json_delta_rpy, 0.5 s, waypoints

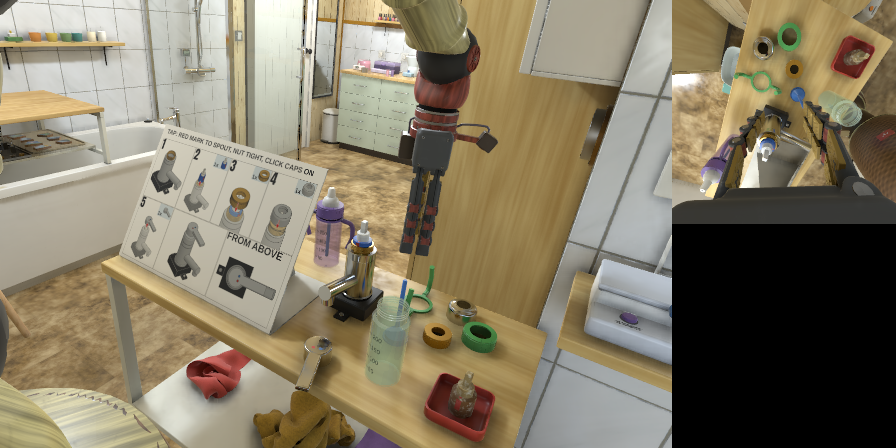R 622 180 189, -1 0 -100, -65 -76 0, 63. Camera 141 -274 503, 52 74 -43, 84 -54 8

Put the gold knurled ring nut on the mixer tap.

{"arm": {"position": {"x": 27.2, "y": -62.7, "z": -92.3}, "rotation": {"roll": -0.3, "pitch": -0.9, "yaw": 0.0}}}
